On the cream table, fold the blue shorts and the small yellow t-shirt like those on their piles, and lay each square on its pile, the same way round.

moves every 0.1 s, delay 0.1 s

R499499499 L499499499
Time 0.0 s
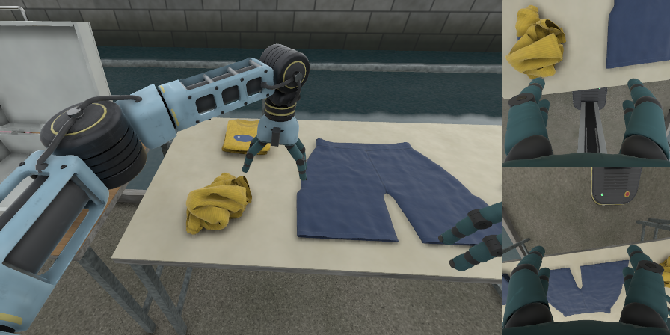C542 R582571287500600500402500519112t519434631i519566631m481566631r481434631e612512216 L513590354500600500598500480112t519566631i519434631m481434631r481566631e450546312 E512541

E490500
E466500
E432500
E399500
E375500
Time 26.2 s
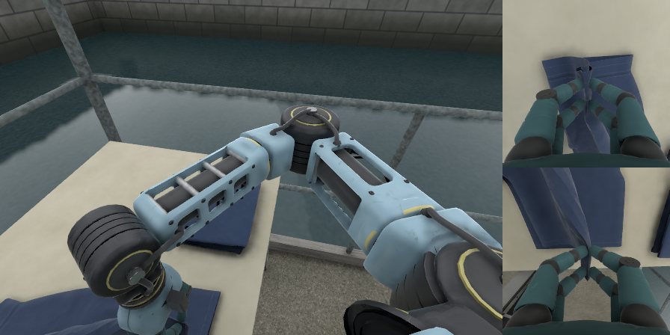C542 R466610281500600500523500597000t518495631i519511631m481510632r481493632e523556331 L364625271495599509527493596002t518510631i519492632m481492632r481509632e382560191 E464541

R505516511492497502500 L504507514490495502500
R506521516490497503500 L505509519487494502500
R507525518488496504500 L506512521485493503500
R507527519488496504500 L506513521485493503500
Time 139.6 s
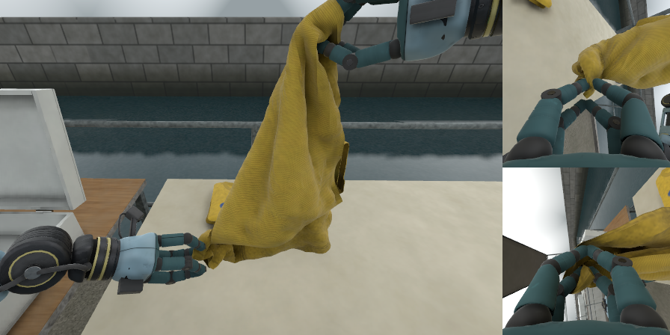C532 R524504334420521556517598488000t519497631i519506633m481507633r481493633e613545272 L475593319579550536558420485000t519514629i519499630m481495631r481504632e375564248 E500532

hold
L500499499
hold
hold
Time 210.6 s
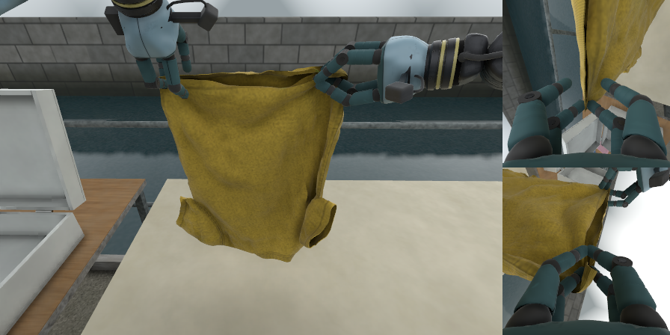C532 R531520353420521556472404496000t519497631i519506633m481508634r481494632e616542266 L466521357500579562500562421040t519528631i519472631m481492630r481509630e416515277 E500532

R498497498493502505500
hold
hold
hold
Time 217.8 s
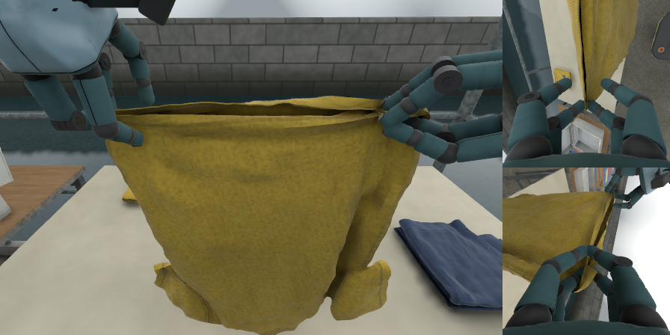C532 R536520305418534547467406510000t519497631i519506633m481508634r481494632e623550242 L465521311500587550499550413040t519528631i519472631m481492630r481509630e399512264 E500532

B494483500
hold
hold
hold
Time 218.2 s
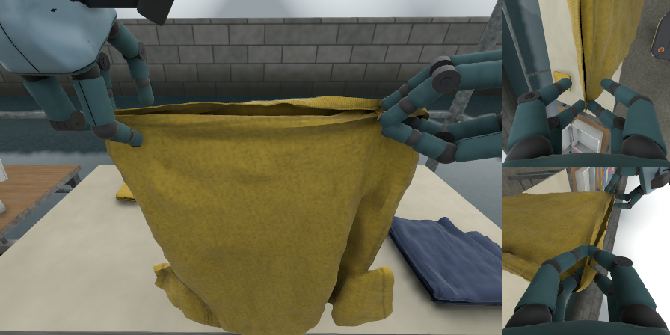C532 R536520306418534547467406510000t519497631i519506633m481508634r481494632e625549242 L465521311500587550499550413040t519528631i519472631m481492630r481509630e401512263 E500532

hold
hold
hold
hold
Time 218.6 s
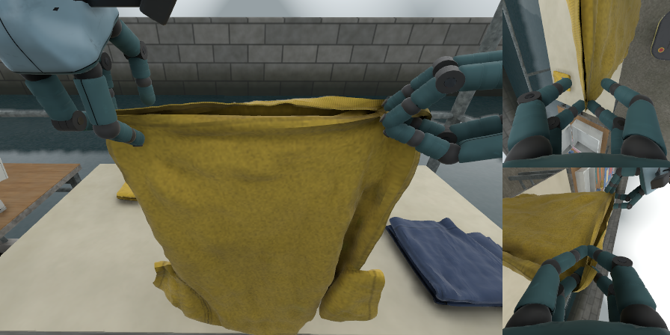C532 R537520305419534547466406510000t519497631i519506633m481508634r481494632e626550241 L466521310500587550500550413040t519528631i519472631m481492630r481509630e402512263 E500532

hold
hold
hold
hold
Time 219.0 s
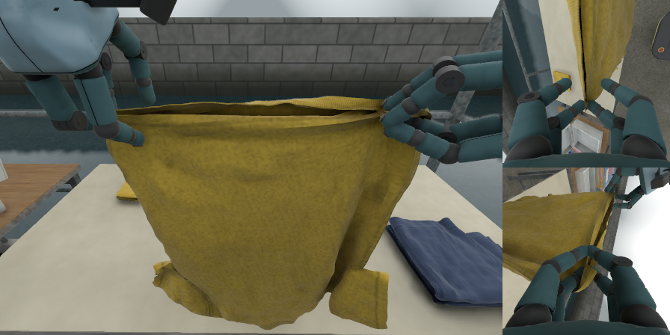C532 R537520305419534547466406510000t519497631i519506633m481508634r481494632e626550241 L466521310500587550499550413040t519528631i519472631m481492630r481509630e402512263 E500532

hold
hold
E500506
E500525
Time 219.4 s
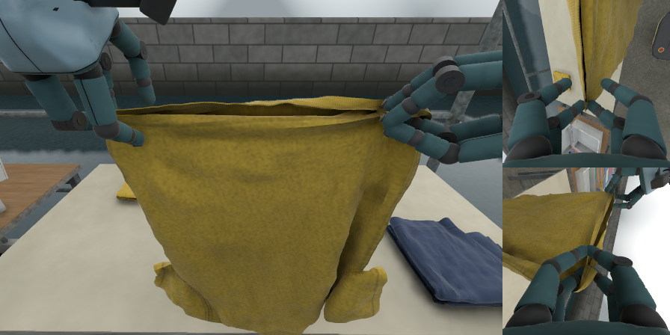C532 R537520305418534547466406510000t519497631i519506633m481508634r481494632e626550241 L466521310500587550499550413040t519528631i519472631m481492630r481509630e402512263 E500532

E500548
E500560
E500550
hold
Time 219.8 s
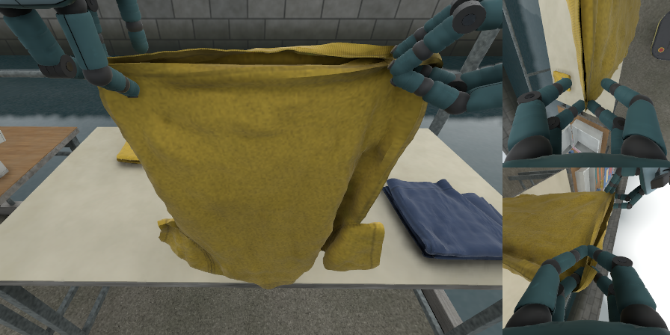C542 R537516307418534547466406510000t519497631i519506633m481508634r481494632e626546243 L466517312500587550500550413040t519528631i519472631m481492630r481509630e402508264 E500542

hold
hold
hold
hold
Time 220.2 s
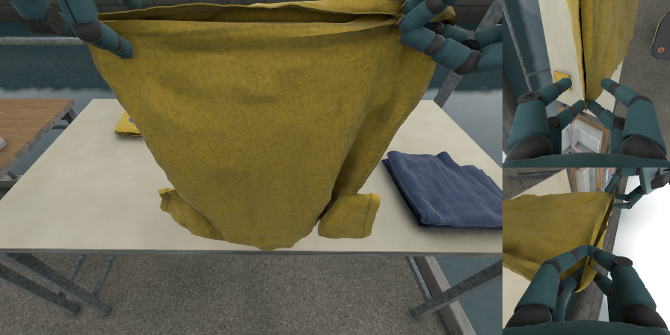C546 R537515308418534547466406510000t519497631i519506633m481508634r481494632e626544243 L465516313500587550500550413040t519528631i519472631m481492630r481509630e402506265 E500546

hold
hold
hold
hold
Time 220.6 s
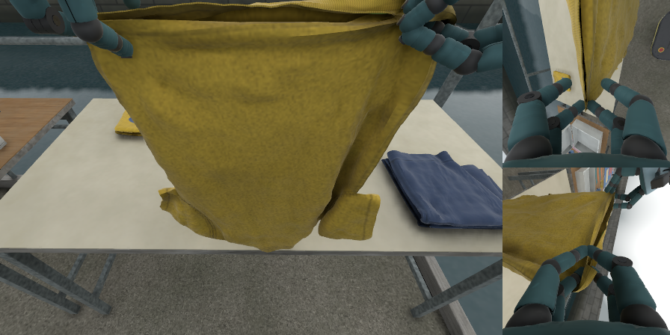C546 R537515308418534547466406510000t519497631i519506633m481508634r481494632e626544243 L465516313500587550500550413040t519528631i519472631m481492630r481509630e402506265 E500546

hold
hold
hold
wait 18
R499507499 L499507499
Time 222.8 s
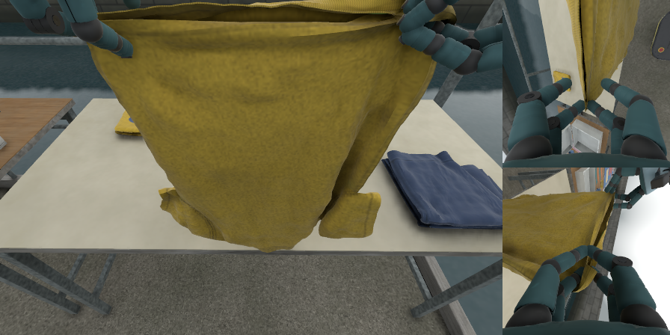C546 R537515308418534547466406510000t519497631i519506633m481508634r481494632e626544243 L466516313500587550500550413040t519528631i519472631m481492630r481509630e402506265 E500546

R499515499500500499500 L499515499499500500500
R499525500 L499525499
R499532501499500498500 L499532500498500500500
R499534502 L498534501
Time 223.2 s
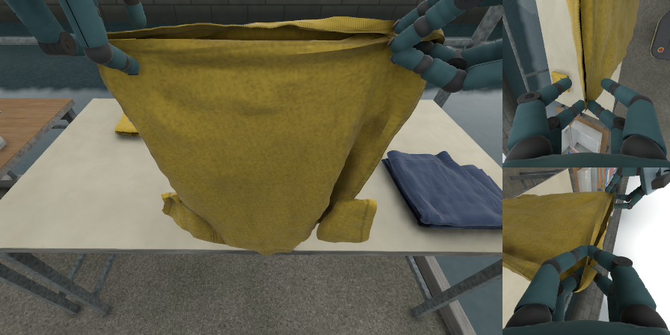C546 R536522308419535547466407510000t519497631i519506633m481508634r481494632e627547241 L466523313500587549499549413040t519528631i519472631m481492630r481509630e400509266 E500546

R499533503499500498500 L498533501498499500500
R499528505499500498500 L498528502
R499523507499500497500 L498523504498499499500
R500517513498500498500 L498518511e497506503
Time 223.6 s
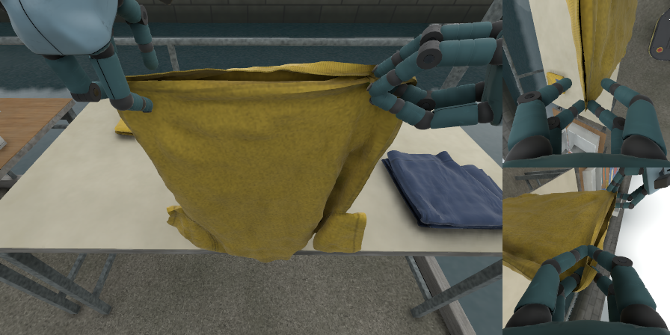C546 R536531310419537546464407511000t519497631i519506633m481508634r481494632e627549238 L465532314499588548500548412040t519528631i519472631m481492630r481509630e398512267 E500546

R499514520498500498500 L498515519
R500512528497501498500 L499512527499500500500
R500510533497501498500 L499510533
R500509537497501498500 L500509537
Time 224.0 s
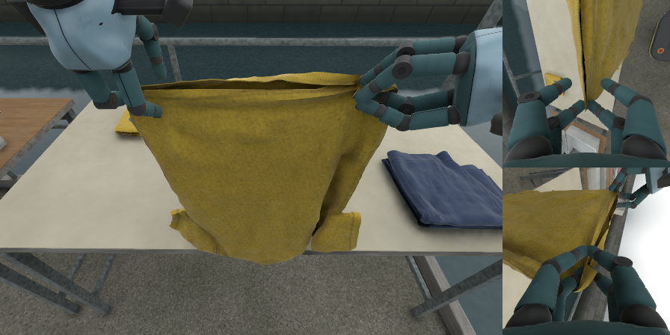C546 R536536317420540545462408513000t519497631i519506633m481508634r481494632e627549241 L465537321500589546501546411040t519528631i519472631m481492630r481509630e397514269 E500546

R500509538498501498500 L499509539500500500500
R499510535498502498500 L500511537
R499511532498502498500 L499513534500500500500
R499514529498502498500 L499515530500500500500e508505511
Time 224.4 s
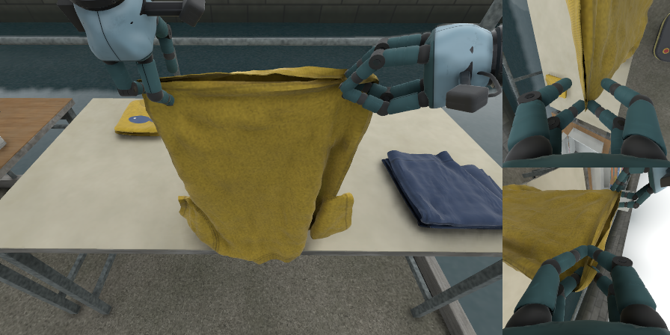C546 R536540329421543544460410517000t519497631i519506633m481508634r481494632e625546250 L465541333500589545501545411040t519528631i519472631m481492630r481509630e400516274 E500546

R500516527498501498500e494495518 L499517527e507505510
R500519526498501498500 L499519525499500500500
R500521524 L499521524
R500523524498502499500 L499522524
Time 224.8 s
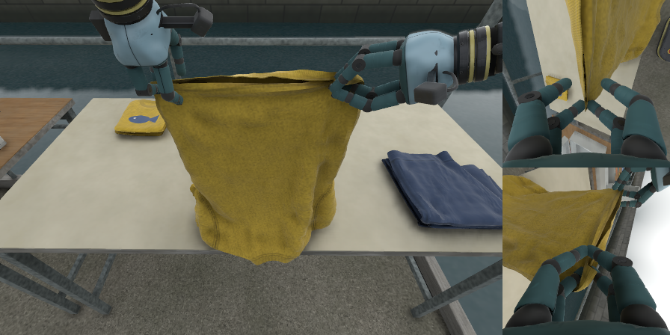C546 R536546339423546543458411519000t519497631i519506633m481508634r481494632e623544257 L465547343499590544501544410040t519528631i519472631m481492630r481509630e403518278 E500546

R500524523498502499500 L499524524
R500524523498502499500 L499525523500501500500
R499525522498501498500 L499525523
R500525523498501498500 L499525523499500500500
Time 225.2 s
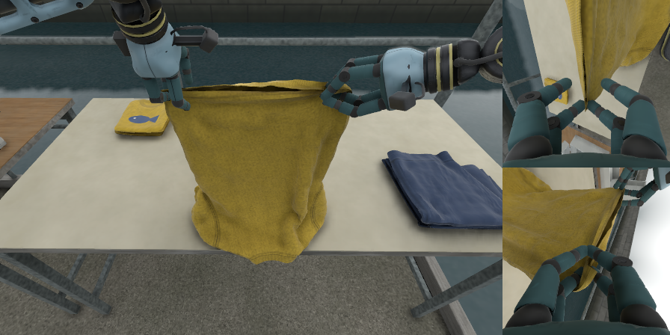C546 R536554348424548543458412522000t519497631i519506633m481508634r481494632e621545262 L465555351500590543500543410040t519528631i519472631m481492630r481509630e405521282 E500546

R499525523498501498500 L499525523
R500524523498502499500 L499525523
R500523522498502499500 L499524523500500499500
R500523522498501499500 L500524522
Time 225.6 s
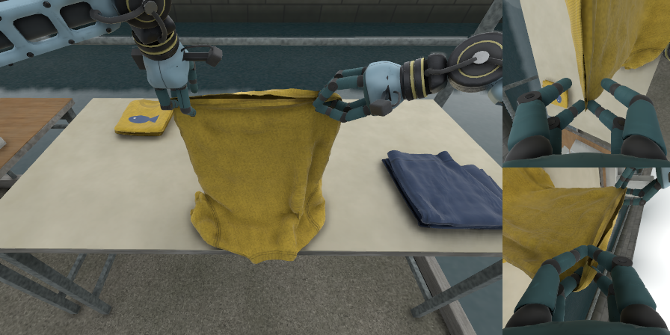C546 R536563356425550543456413525000t519497631i519506633m481508634r481494632e618546267 L465564360499591542500542409040t519528631i519472631m481492630r481509630e408525286 E500546

R499523522498501498500 L499524522
R500524522 L499525522500500500500
R500524522499501498500 L499524522
R500524522499501498500 L499524522500500500500
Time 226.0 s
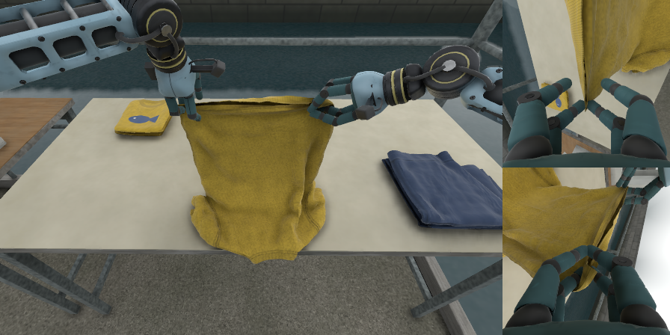C546 R536571364426552542455415527000t519497631i519506633m481508634r481494632e615548273 L465572368500591541500541409040t519528631i519472631m481492630r481509630e411529289 E500546

R499524522498501498500 L500524522
R499524522 L499525522500500500500
R499524521498502498500 L499524521
R500521517 L499521518
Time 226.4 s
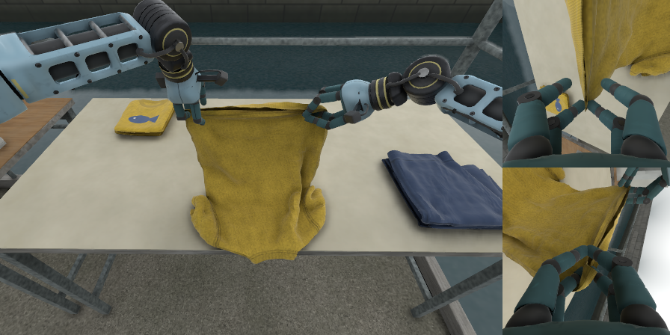C546 R536579372427554541454416529000t519497631i519506633m481508634r481494632e610550279 L465581375500591541500541409040t519528631i519472631m481492630r481509630e415533293 E500546

R500516513 L499516513
R500509507 L500509507
hold
L499500499500500500500
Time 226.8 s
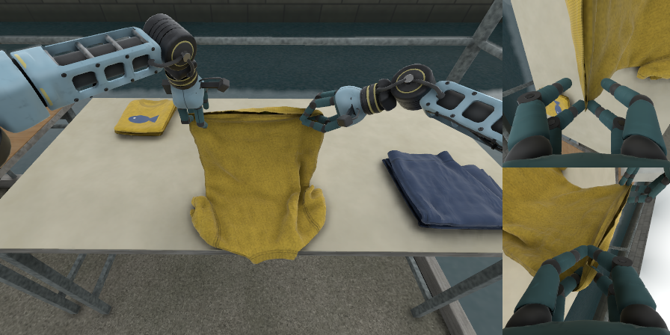C546 R536585376428556541453417530000t519497631i519506633m481508634r481494632e606552282 L465586380500591541500541409040t519528631i519472631m481492630r481509630e419537295 E500546

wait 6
R500498499
hold
hold
hold
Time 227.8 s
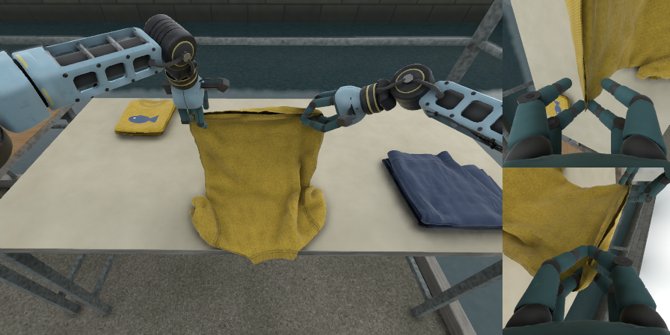C546 R536585376428556541453417530000t519497631i519506633m481508634r481494632e606552283 L465586380500591541500541409040t519528631i519472631m481492630r481509630e419537296 E500546

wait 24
R499499497 L500499497 B501500500
R499499496 L500499496 B502500500
R500499495 L499500495 B504500500
R500500494 L499500494 B505500500
R500500492 L499500492e497496498 B506500500
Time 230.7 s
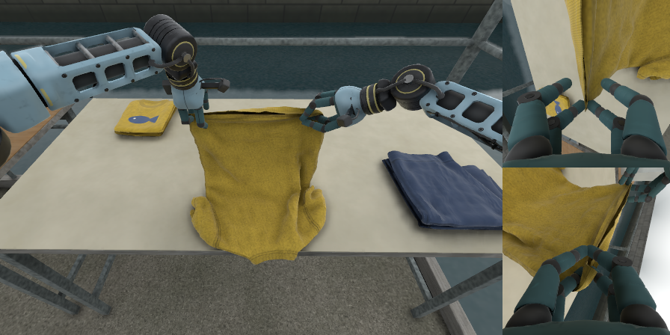C546 R536585376428556542453417530000t519497631i519506633m481508634r481494632e607552283 L465586380500591541500541409040t519528631i519472631m481492630r481509630e419537296 E500546

R499500490 L499499491 B507500500
R499499488 L499499489 B508500500
R500499488 L499499488 B509500500
R500499487 L499500487 B510500500
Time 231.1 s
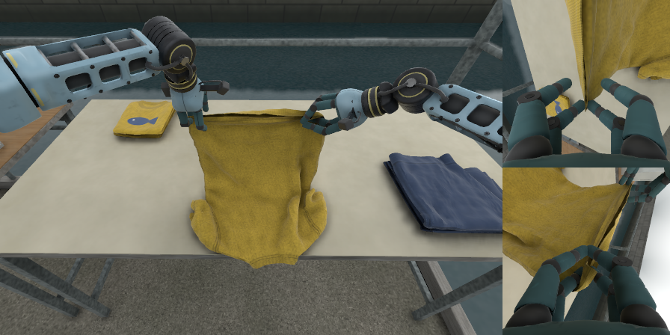C546 R536585373428556542453417530000t519497631i519506633m481508634r481494632e609552281 L465586377500591541500541409040t519528631i519472631m481492630r481509630e417535294 E500546

R500499486 L499500485 B511500500
R499499485 L499500484 B512500500
R499499483 L499499483 B513500500
R499499482 L500499482 B514500500
